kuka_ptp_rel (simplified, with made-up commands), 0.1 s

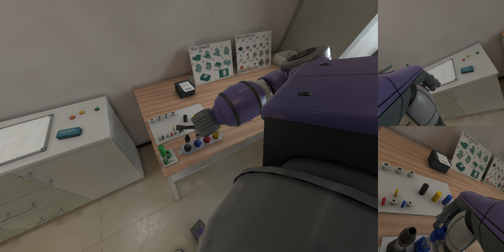R joints 83 79 -107 136 23 -87 124, 325 -338 98, 1 0 -100, 63 -78 0, 19, tips 12 28 124, 25 61 126, 7 63 126, -10 43 55. L joints 96 60 -38 117 73 -106 44, 447 265 445, 0 0 -100, -100 0 0, 96, tips 15 12 123, 21 -106 124, 4 -106 125, -13 -107 122. Torso joints 497. Base. Head -45 50. Camera 103 -54 578, 45 -45 -77, -71 -71 0

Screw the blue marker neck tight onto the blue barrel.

R: PTP_REL {A1 0.07, A2 0.23, A3 0.02, A4 0.10, A5 -0.10, A6 0.31, A7 -0.53}
R: GRIP(22.7)
R: SET_thumb({thumb_x 0.1, thumb_y -1.4, thumb_z -0.1})
R: SET_index({index_x 0.0, index_y 1.8, index_z 0.0})
R: SET_middle({middle_x 0.4, middle_y 2.5, middle_z 0.3})
